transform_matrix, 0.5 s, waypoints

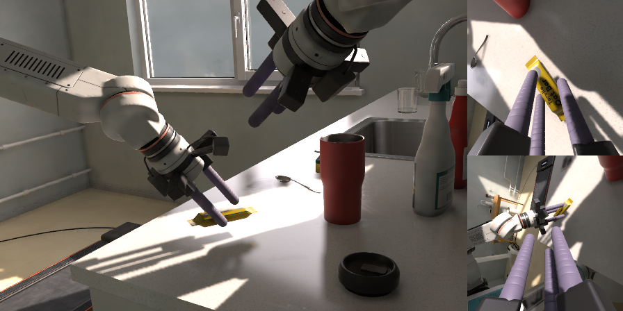R 650 -344 254, 34 73 -59, 82 -54 -19, 35. L 752 -197 46, 48 -33 -81, -82 -49 -29, 40. Camera 117 -642 350, 81 53 -26, 53 -85 -6
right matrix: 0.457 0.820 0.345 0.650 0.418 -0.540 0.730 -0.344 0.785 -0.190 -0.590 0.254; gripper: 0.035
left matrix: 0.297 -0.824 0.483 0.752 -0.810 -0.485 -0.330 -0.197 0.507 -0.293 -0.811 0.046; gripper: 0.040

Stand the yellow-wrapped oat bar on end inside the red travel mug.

right matrix: 0.458 0.820 0.345 0.650 0.418 -0.541 0.730 -0.344 0.785 -0.190 -0.590 0.254
left matrix: 0.298 -0.823 0.483 0.752 -0.808 -0.487 -0.331 -0.198 0.508 -0.292 -0.810 0.058; gripper: 0.035
